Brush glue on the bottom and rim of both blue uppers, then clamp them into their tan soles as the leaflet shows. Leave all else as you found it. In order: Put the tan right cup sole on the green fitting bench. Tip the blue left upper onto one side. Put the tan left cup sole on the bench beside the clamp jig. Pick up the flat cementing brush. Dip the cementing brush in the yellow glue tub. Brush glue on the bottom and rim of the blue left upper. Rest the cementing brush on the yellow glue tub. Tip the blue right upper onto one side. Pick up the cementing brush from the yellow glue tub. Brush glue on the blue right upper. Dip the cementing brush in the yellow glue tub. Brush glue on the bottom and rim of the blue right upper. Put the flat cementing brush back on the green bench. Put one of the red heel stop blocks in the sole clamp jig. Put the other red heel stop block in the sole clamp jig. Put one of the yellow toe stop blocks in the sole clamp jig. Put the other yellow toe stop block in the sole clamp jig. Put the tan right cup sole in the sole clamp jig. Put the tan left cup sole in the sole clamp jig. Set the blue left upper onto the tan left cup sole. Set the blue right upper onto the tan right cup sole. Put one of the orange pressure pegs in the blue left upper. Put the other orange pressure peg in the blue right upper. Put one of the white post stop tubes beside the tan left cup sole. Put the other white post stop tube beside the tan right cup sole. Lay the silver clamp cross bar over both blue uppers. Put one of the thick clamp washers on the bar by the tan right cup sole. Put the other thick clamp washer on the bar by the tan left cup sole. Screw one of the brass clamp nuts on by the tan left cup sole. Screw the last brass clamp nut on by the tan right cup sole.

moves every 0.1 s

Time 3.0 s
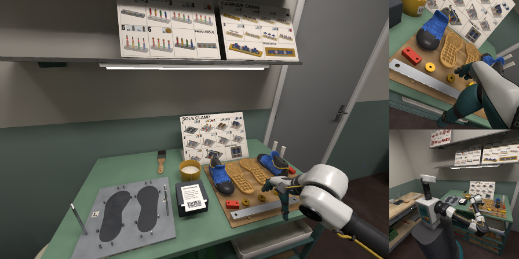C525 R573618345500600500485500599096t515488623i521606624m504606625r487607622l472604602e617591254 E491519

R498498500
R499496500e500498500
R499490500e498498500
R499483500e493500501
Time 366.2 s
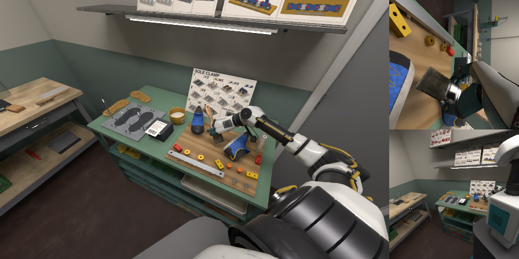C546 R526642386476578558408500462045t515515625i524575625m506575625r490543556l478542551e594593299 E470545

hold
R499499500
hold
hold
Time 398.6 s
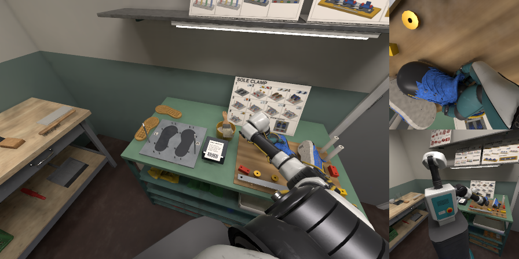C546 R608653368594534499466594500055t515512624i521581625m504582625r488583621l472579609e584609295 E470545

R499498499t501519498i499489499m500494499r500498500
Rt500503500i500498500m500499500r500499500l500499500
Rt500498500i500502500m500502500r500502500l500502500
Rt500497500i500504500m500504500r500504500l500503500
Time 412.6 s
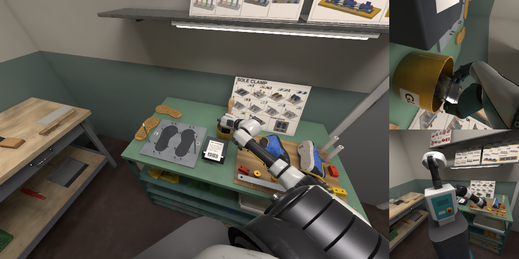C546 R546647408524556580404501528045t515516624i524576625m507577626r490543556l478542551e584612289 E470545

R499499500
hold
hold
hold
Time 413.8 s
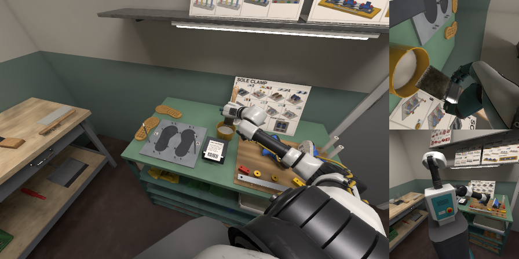C546 R549628408530557576407501536045t515516624i524576625m507577626r490543556l478542551e593600293 E470545

R524490490496526502500
R530494488497533503500
R535497485498537503500
R538498484498540503500
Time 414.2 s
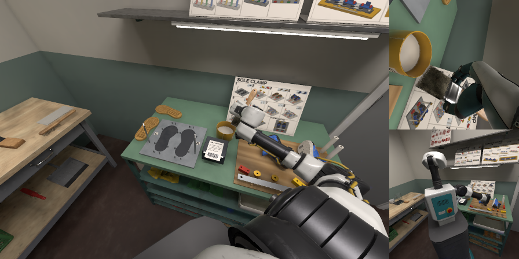C546 R563626402558562552433500574045t515516624i524576625m507576626r490543556l478542551e594599292 E470545

R540499483498541503500
R540499483499541503500
R539499484499540503500
R538499485499539503500
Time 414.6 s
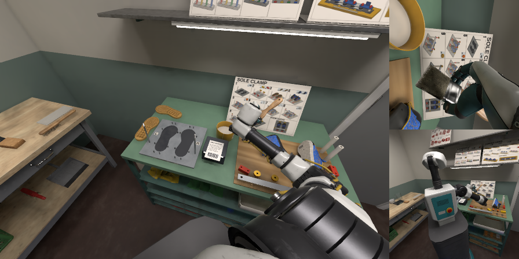C546 R581626394574567512484499599045t515516624i524576625m507576626r490543556l478542551e587606294 E470545

R535499486499534503500
R529499488499528503500
R522499490499522502500
R515499492499515501500
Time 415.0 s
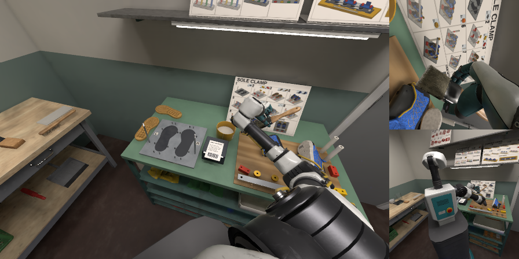C546 R592627389570570484522500598045t515516624i524576625m507576626r490543556l478542551e582607299 E470545

R507499495499508500500
hold
hold
hold
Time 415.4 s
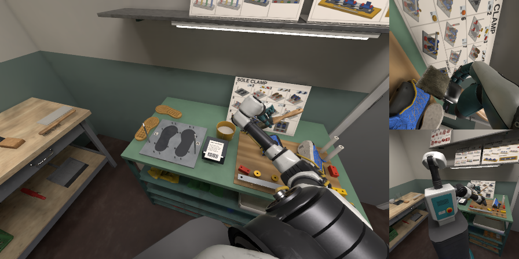C546 R593627388569569481526500597045t515516624i524576625m507576626r490543556l478542551e581608300 E470545

B500500499
B499497489
B496492472
Rt504531491 B494486456
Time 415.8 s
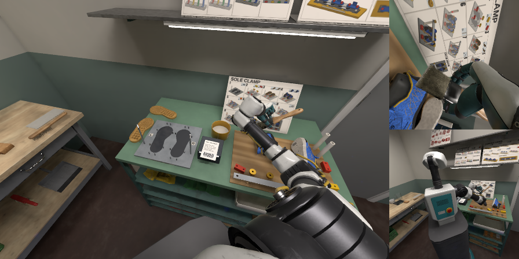C546 R594627388570569481526501597045t515516624i524576625m507576626r490543556l478542551e580608301 E470545

B493483446
B492484445
B493486452
B496491469
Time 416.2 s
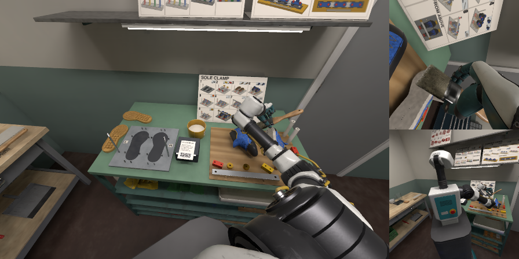C546 R593627388569570481526501597045t517517624i524576625m507576626r490543556l478542551e578608301 E470545

B498496486
R495497500
hold
Rt501531492i498484497
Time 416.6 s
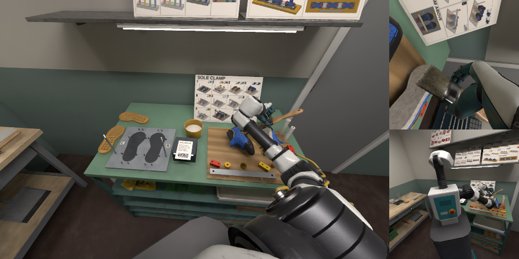C546 R593626388570569481526500597045t517517624i524576625m507576626r490543556l478542551e581608300 E470545

hold
hold
hold
hold
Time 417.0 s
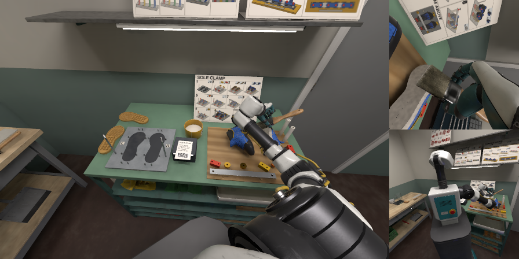C546 R593627388569569481526501597045t516517624i523576625m507576626r490543556l478542551e580608300 E470545

R499499499
R500509499
R500519499
R500522498
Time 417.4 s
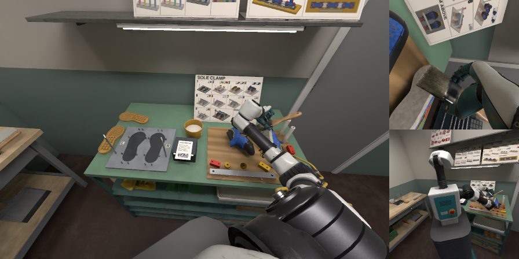C546 R594632388569569481526501597045t516517624i523576625m507576626r490543556l478542551e580609299 E470545

R500519498
R500511498
hold
hold
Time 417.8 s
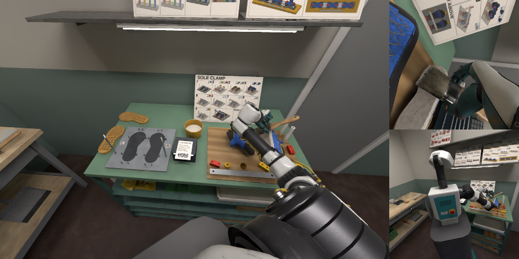C546 R594637387569569481526501597045t516517624i523576625m507576626r490543556l478542551e578612297 E470545

hold
R498504509
R496510519500499500500
R492515529501498500500
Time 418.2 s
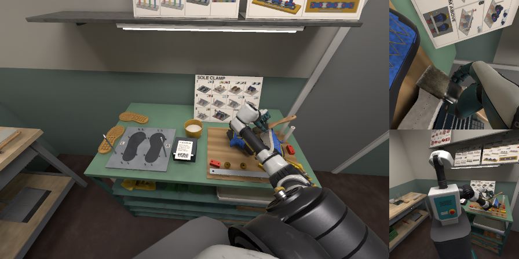C546 R593640393569570481525501597045t516517624i523576625m507576626r490543556l478542551e573614300 E470545

R491517533
R492516529501498499500
R493511521
R496505511501498500500
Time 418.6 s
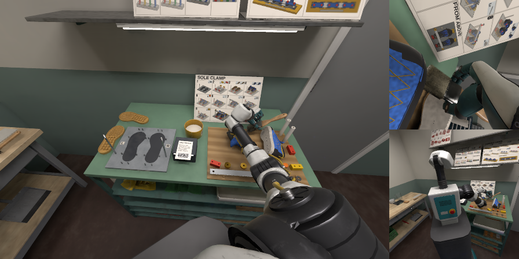C546 R591646404570569483524500597045t516517624i523576625m507576626r490543556l478542551e560615308 E470545

hold
Rt500531492
hold
hold
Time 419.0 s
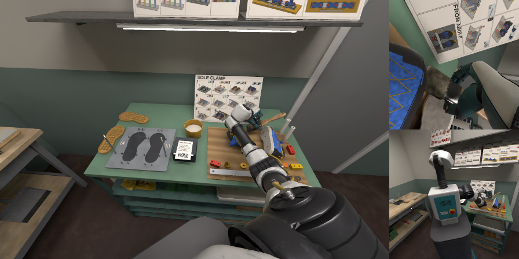C546 R591647404570570484523500597045t514516624i523576625m507577626r490543556l478542551e558615309 E470545

hold
R493500498500500499500
R487501498500500498500
R483502498500500497500
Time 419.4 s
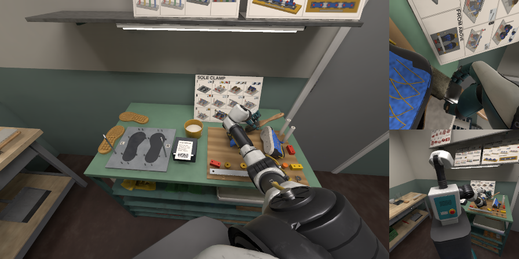C546 R588647404571568484523499597045t514516624i523576625m507577626r490543556l478542551e557615309 E470545

R485501501
R489499506
R492496510t503531492
R494493511
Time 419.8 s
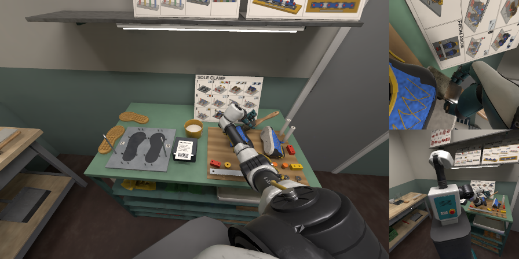C546 R583648407572567484523499597045t514516624i523576625m507576626r490543556l478542551e551615311 E470545

R493491510
R493488508
R493486505
R494485502
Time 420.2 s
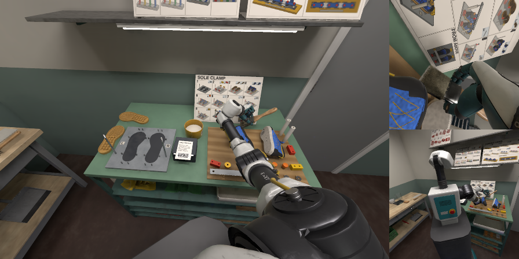C546 R581644411572567484523499597045t515516624i523576625m507576626r490543556l478542551e547612315 E470545

R494484500
R495484495
R497485492
R498487488
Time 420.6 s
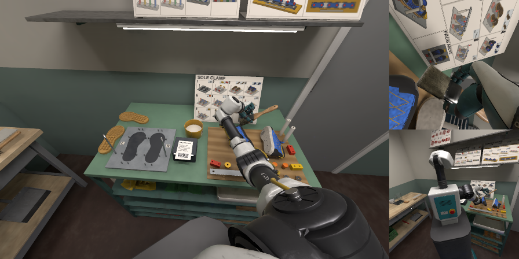C546 R579638409572567484523499597045t516516624i523576625m507576626r490543556l478542551e548612315 E470545

R499489487
R500492484
R502494483499501499500
R503497481
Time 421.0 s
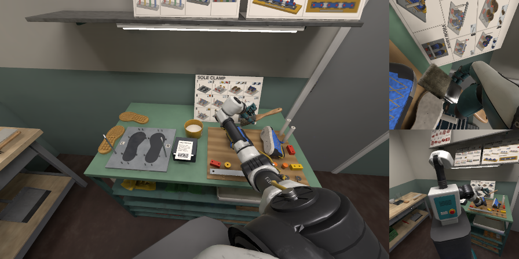C546 R580636403572567483523499597045t515516624i523576625m507576626r490543556l478542551e552615311 E470545

R504500480
R504501479
R505501480500500500500
R505500480
